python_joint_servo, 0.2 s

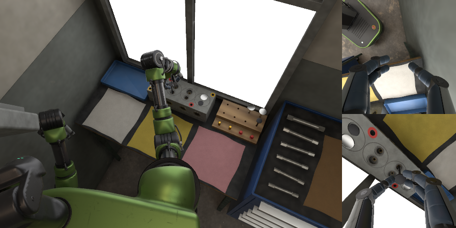R joints -5 34 90 -40 -108 -120, 652 -231 186, 3 3 -100, -30 95 2, 17, tips 0 -17 145, 12 16 146, -12 18 146. L joints 0 4 132 -25 -102 -153, 468 269 164, 0 0 -100, 76 64 0, 40, tips 0 29 146, 12 -28 147, -12 -28 147. Torso joints 598. Base. Camera -28 -263 1247, 44 4 -90, -6 -100 -7
right.servo_j([-0.094, 0.591, 1.579, -0.696, -1.883, -2.090])
right.gripper.move(0.017)
right.move_thumb(0.000, -0.017, 0.145)
right.move_index(0.012, 0.016, 0.146)
right.move_middle(-0.012, 0.018, 0.146)
left.servo_j([0.006, 0.074, 2.296, -0.433, -1.774, -2.667])
left.gripper.move(0.040)
left.move_thumb(0.000, 0.029, 0.146)
left.move_index(0.012, -0.028, 0.147)
left.move_middle(-0.012, -0.028, 0.147)
torso.move(0.598)
base.move(0.000, 0.000, 0.000)

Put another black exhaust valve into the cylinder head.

right.servo_j([-0.093, 0.583, 1.574, -0.693, -1.872, -2.081])
right.gripper.move(0.002)
right.move_thumb(0.000, -0.006, 0.141)
right.move_index(0.012, 0.008, 0.143)
right.move_middle(-0.012, 0.008, 0.144)
